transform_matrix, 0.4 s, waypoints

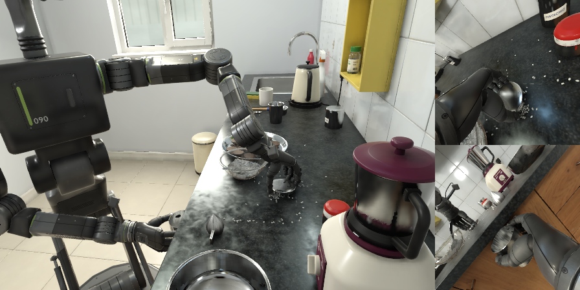R 363 221 854, 3 100 -9, 100 -3 0, 68, tips 15 6 124, 21 88 125, 4 89 125, -12 89 121, -28 89 109. L 491 508 928, 3 1 -100, -25 -97 -1, 72, tips 14 -2 124, 22 -89 125, 4 -89 125, -13 -82 121, -28 -84 109. Camera 980 -40 1410, -76 50 -42, 57 82 -6
right matrix: 0.001 0.999 0.035 0.363 0.088 -0.035 0.995 0.221 0.996 0.002 -0.088 0.854; gripper: 0.068; thumb: 0.015 0.006 0.124; index: 0.021 0.088 0.125; middle: 0.004 0.089 0.125; ring: -0.012 0.089 0.121; little: -0.028 0.089 0.109
left matrix: 0.969 -0.246 0.032 0.491 -0.246 -0.969 0.006 0.508 0.030 -0.014 -0.999 0.928; gripper: 0.072; thumb: 0.014 -0.002 0.124; index: 0.022 -0.089 0.125; middle: 0.004 -0.089 0.125; ring: -0.013 -0.082 0.121; little: -0.028 -0.084 0.109

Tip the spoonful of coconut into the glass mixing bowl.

right matrix: 0.001 0.999 0.035 0.364 0.088 -0.035 0.996 0.220 0.996 0.002 -0.088 0.854; gripper: 0.053; thumb: 0.016 0.027 0.122; index: 0.021 0.077 0.125; middle: 0.004 0.083 0.124; ring: -0.012 0.085 0.121; little: -0.028 0.090 0.109
left matrix: 0.942 -0.334 0.039 0.532 -0.335 -0.942 0.009 0.496 0.034 -0.022 -0.999 0.928; gripper: 0.057; thumb: 0.016 -0.034 0.122; index: 0.021 -0.071 0.124; middle: 0.004 -0.080 0.125; ring: -0.013 -0.079 0.121
